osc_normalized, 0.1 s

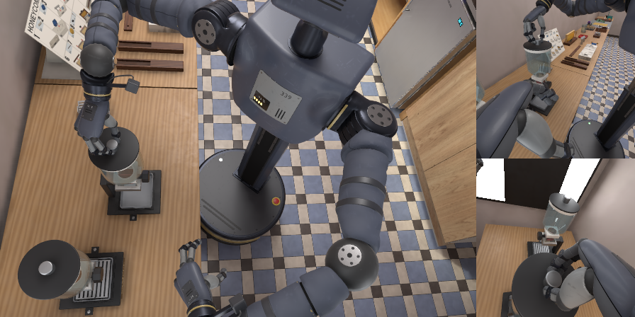R 442 -267 1193, -3 28 -96, 98 18 2, 19, tips 16 26 124, 23 59 126, 6 60 125, -10 43 56, -22 42 51. L 507 110 1181, -65 0 -76, 10 99 -8, 76, tips 15 -1 124, 23 -92 125, 7 -92 126, -10 -40 65, -21 -39 59. Base. Camera 618 126 2020, -40 -13 -91, -59 79 15

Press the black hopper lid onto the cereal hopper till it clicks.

[0.000, 0.000, 0.000, 0.000, 0.000, 0.000, 0.91, 0.000, 0.000, 0.000, 0.000, 0.000, 0.000, 0.000, 0.000, 0.000, 0.000, 0.000, 0.000, 0.000, 0.000, 0.000, 0.000, 0.000, 0.000, 0.000, 0.000, 0.000, -0.59, 0.000, 0.000, 0.000, 0.000, 0.000, 0.000, 0.000, 0.000, 0.000, 0.000, 0.000, 0.000, 0.000, 0.000, 0.000, 0.000, 0.000, 0.000]
